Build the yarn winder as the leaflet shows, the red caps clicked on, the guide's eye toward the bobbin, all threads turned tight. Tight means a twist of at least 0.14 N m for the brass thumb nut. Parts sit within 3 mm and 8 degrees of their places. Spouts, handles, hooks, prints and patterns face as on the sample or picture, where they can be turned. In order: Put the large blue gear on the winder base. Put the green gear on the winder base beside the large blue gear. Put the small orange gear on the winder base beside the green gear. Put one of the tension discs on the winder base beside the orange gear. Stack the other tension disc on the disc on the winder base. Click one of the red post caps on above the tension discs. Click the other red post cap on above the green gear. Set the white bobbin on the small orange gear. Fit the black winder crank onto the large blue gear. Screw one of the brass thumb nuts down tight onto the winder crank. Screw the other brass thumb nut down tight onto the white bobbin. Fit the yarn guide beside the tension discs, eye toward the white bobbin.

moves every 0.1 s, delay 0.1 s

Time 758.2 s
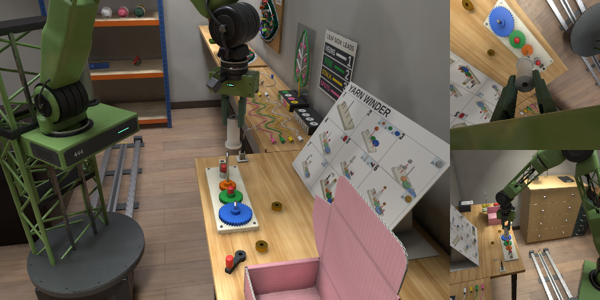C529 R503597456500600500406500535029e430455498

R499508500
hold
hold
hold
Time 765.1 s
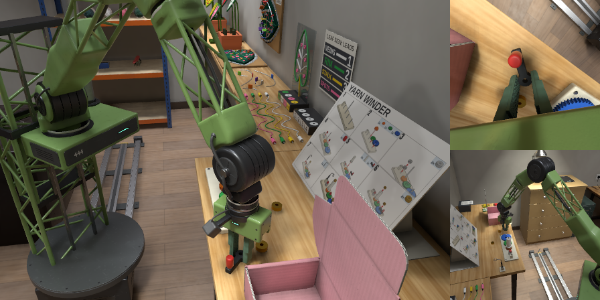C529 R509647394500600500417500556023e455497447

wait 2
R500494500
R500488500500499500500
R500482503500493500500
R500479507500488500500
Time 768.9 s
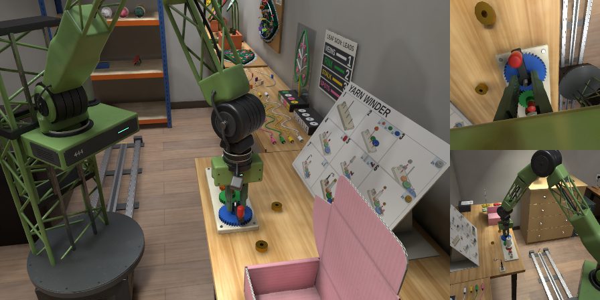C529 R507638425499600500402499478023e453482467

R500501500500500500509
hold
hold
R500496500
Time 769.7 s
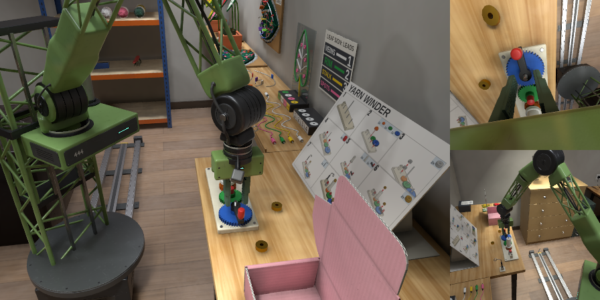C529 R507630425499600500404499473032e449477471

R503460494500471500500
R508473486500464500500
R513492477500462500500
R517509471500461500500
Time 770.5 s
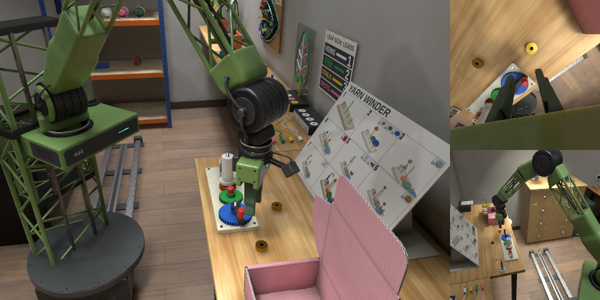C529 R517626408500600500472500404039e451482464

R511528482500465500500
R507524488500472499500
R503517494500481499500
R501509498499490500500
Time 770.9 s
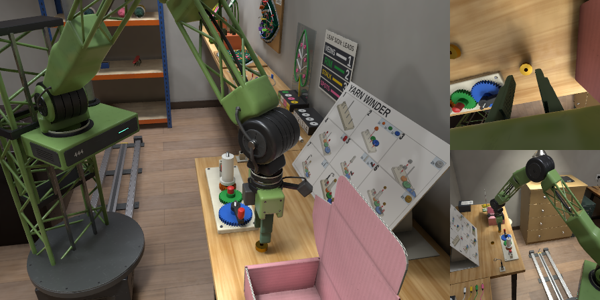C529 R521638401500600500522500402039e458494455

R500504499499496500500
R500501500
hold
hold
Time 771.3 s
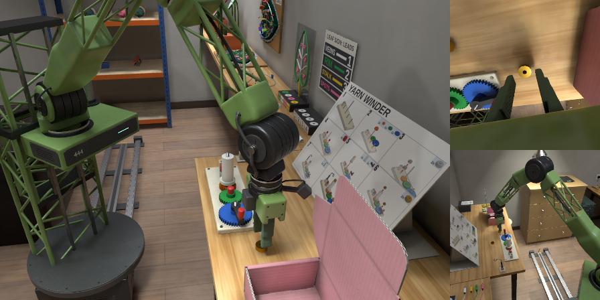C529 R521639401500600500525500403039e459494455

hold
R500502500500502500500
R500505500500504500500
R500511500501506500500
R499515500501506500500
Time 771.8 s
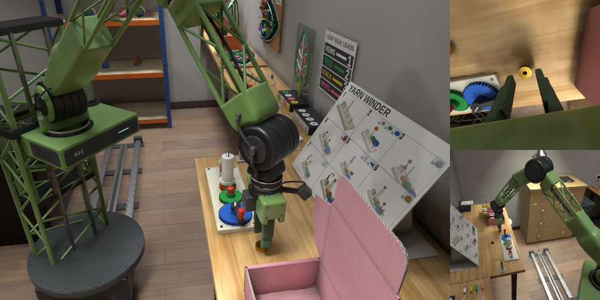C529 R521641401500600500521500402039e460496454

R500515500500504500500
R500512500
R500507500
hold
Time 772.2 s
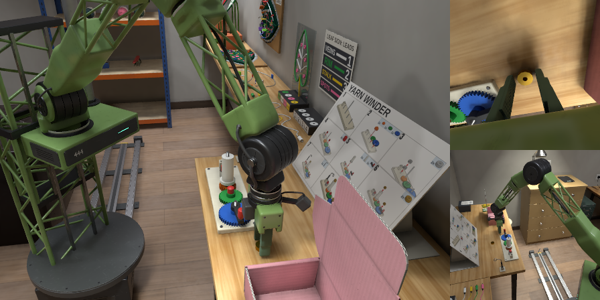C529 R521646401500600500516500401039e461498453

hold
R500499500500500500478
hold
hold
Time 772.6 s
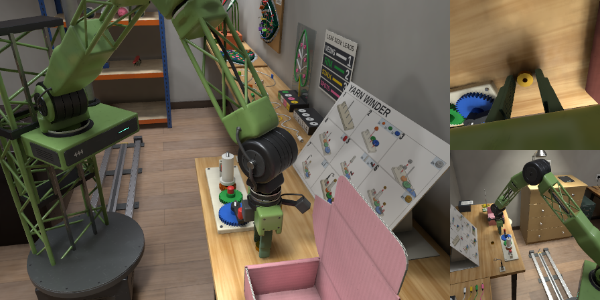C529 R521647401500600500516500401031e461498452

hold
hold
hold
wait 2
R500494500500499500500
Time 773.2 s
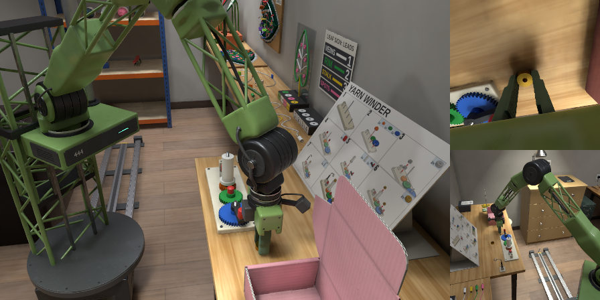C529 R521647401500600500516500401026e461498452

R500488500500496500500
R500480500500485500500
R500476500500474500500
R499472501500468500500
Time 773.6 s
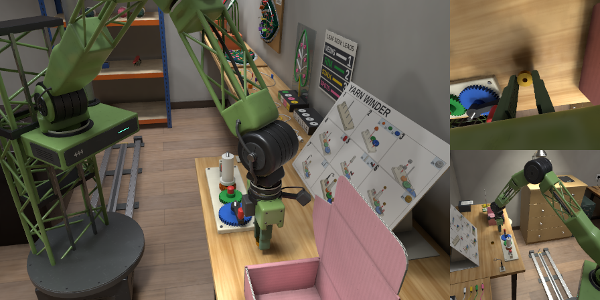C529 R521642401500600500527500404026e459496454

R498470503500464500500
R496470508500463500500
R493473513500463501500
R489479519500462500500
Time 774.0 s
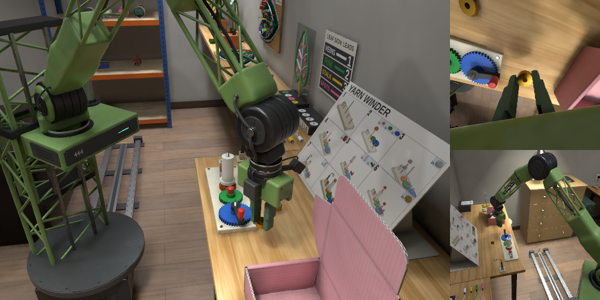C529 R520629403500600500572500430026e455488459

R487486523500462500500
R485492526500463500500
R485498527500463500500
R484503527500462500500
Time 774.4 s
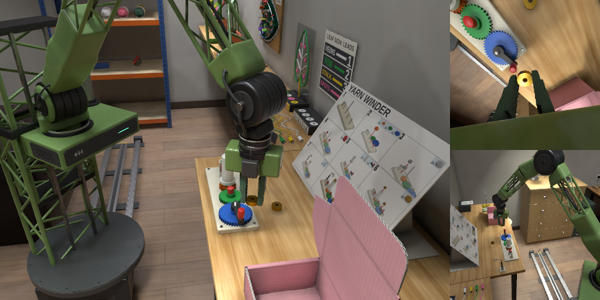C529 R514622414500600500599500487026e448478468

R485506526500463501500
R488512521501465501500
R491516515501469500500
R495515508500478500500
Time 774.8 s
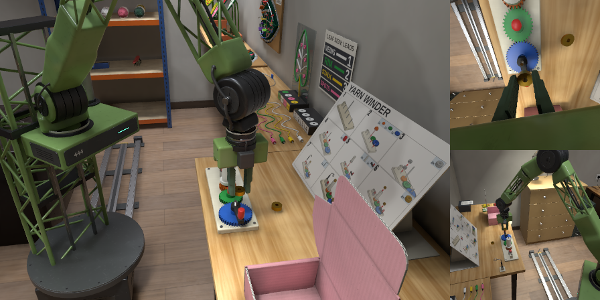C529 R508625423500600500594500535026e447476471

R498510504500487500500
R500505501500494500500
R500502500500498500500
hold
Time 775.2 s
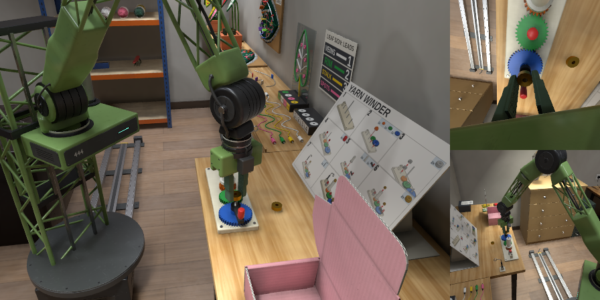C529 R507630426500600500583500556026e449477470

hold
hold
R500502500
R500505500
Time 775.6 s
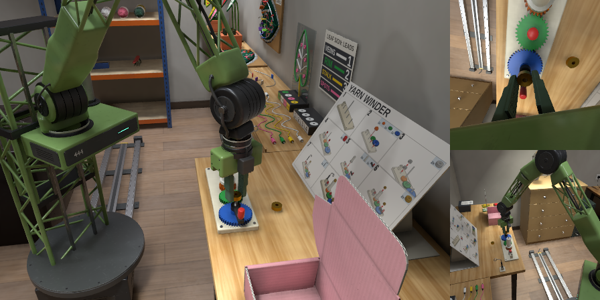C529 R507630426500600500583500556026e449477470

R500506500
R500506500
R500505500
R500505500
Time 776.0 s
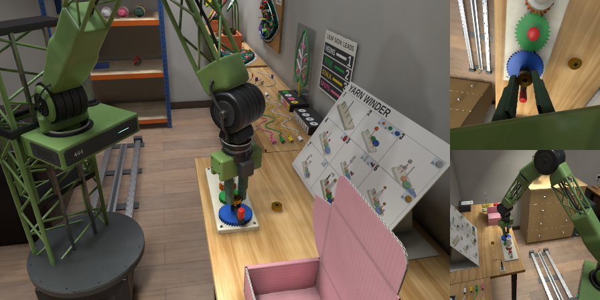C529 R507633426500600500583500556026e451479469

hold
R500501500500502500500
R500501500500516500500
R500501500500531500500
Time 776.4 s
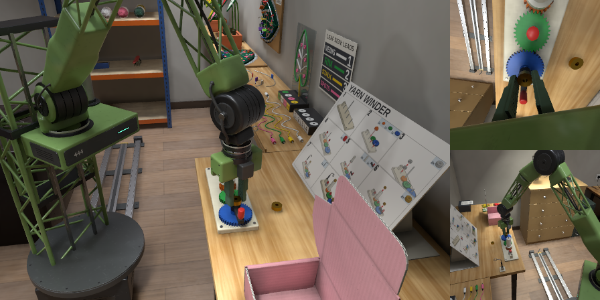C529 R507633426500600500585500552025e451479469

R500501500500539500500
R500501500500540500500
R500501500500540500500
R500501500500541500500
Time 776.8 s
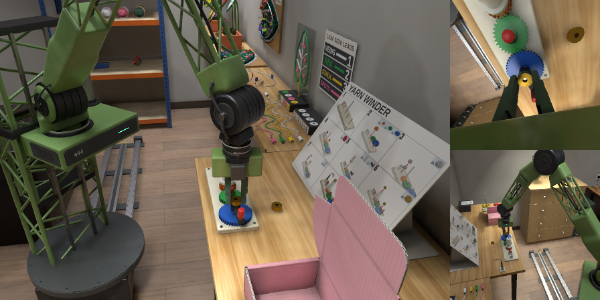C529 R507633426500600500600500498025e451479469

R500501500500541500500
R500501500500540500500
R500501500500540500500
R500502500500540500500
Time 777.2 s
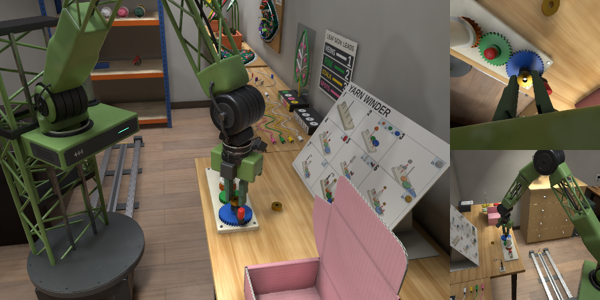C529 R507633426500600500581500442025e451479469

R500502500500540500500
R500502500500541500500
R500502500500541500500
R500502500500540500500
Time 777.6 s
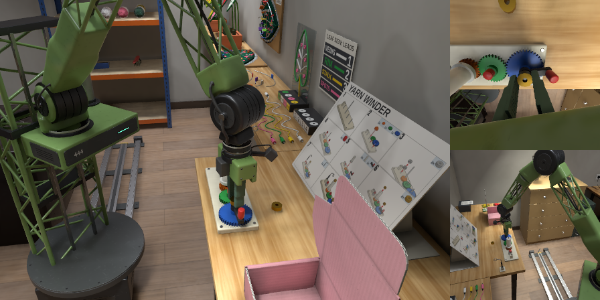C529 R507634426500600500533500406025e451479469

R500502500500540500500
R500502500500540500500
R500502500500540500500
R500502500500541500500
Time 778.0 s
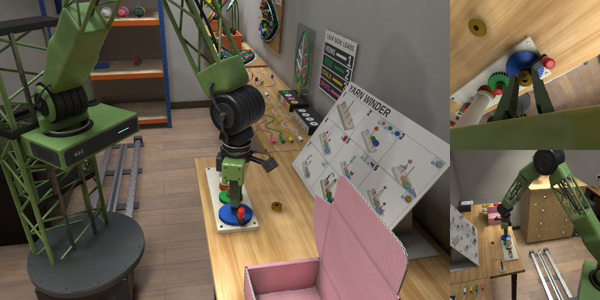C529 R507634426500600500474500403025e451479469

R500502500500541500500
R500502500500540500500
R500502500500540500500
R500502500500541500500
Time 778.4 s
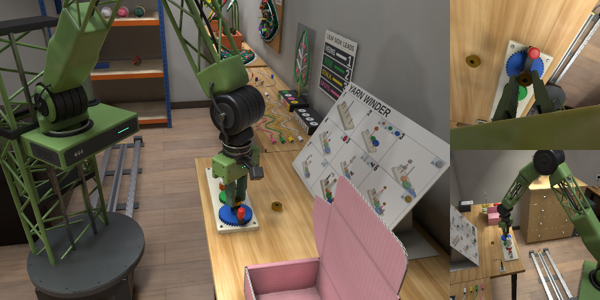C529 R507634426500600500419500441025e451479469

R500502500500541500500
R500502500500540500500
R500502500500540500500
R500502500500540500500
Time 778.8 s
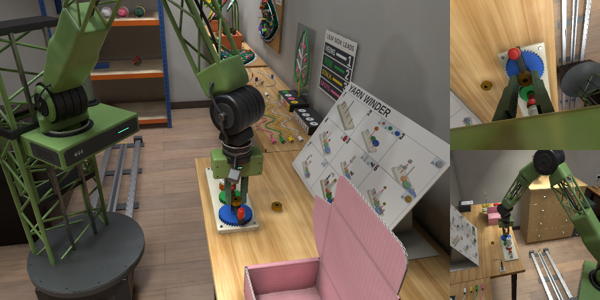C529 R507634426500600500401500490025e451479469

R500502500500540500500
R500502500500540500500
R500502500500541500500
R500502500500541500500
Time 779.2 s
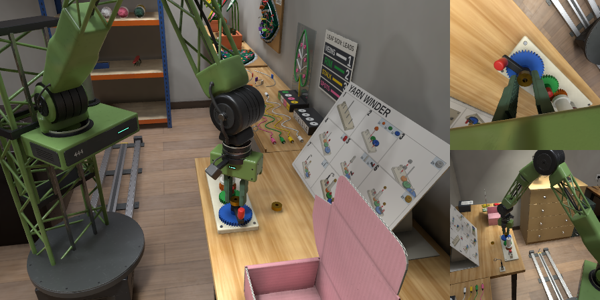C529 R507634426500600500416500555025e451479469

R500502500500540500500
R500502500500540500500
R500502500500540500500
R500502500500540500500
